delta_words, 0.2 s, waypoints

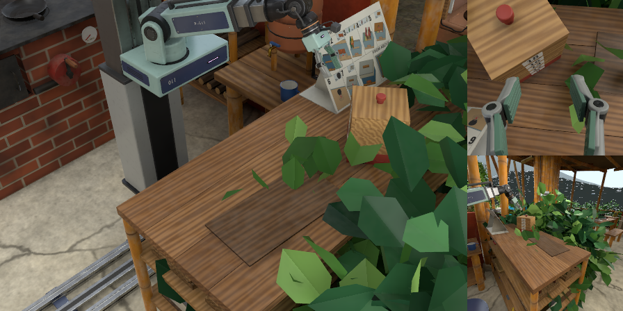R 278 955 1508, 46 80 -39, -64 0 -77, 56. Base. Camera 2082, -3 66 75, 100 4 0

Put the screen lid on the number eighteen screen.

done
